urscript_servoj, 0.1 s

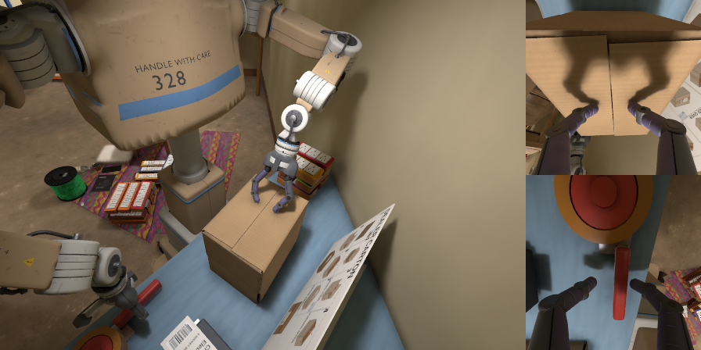R joints 66 55 -122 105 -41 -25 -53, 237 -372 57, 0 0 -100, -100 -9 0, 48, tips 0 -33 146, 0 32 146. L joints 78 18 -96 102 -53 -13 -4, 352 2 235, 7 -47 -88, 99 15 0, 43, tips 0 29 146, 0 -30 147. Torso joints 721. Base. Camera 579 -340 741, -42 58 -70, 76 64 7
servoj([1.1536, 0.9653, -2.1354, 1.8245, -0.7148, -0.4320, -0.9235]) # right
rq_move(158) # right
set_thumb([0.000, -0.033, 0.146]) # right
set_index([0.000, 0.032, 0.146]) # right
servoj([1.3673, 0.3102, -1.6805, 1.7826, -0.9334, -0.2244, -0.0722]) # left
rq_move(169) # left
set_thumb([0.000, 0.029, 0.146]) # left
set_index([0.000, -0.030, 0.147]) # left
set_torso([0.721])
set_base([0.000, 0.000, 0.0000])

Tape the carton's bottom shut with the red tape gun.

servoj([1.0986, 0.9427, -2.1178, 1.7646, -0.6741, -0.4288, -0.9585]) # right
rq_move(159) # right
set_thumb([0.000, -0.032, 0.146]) # right
servoj([1.3575, 0.3031, -1.6874, 1.7771, -0.9288, -0.2352, -0.0735]) # left
rq_move(163) # left
set_thumb([0.000, 0.029, 0.147]) # left
set_index([0.000, -0.033, 0.148]) # left
set_base([0.000, 0.000, 0.0003])
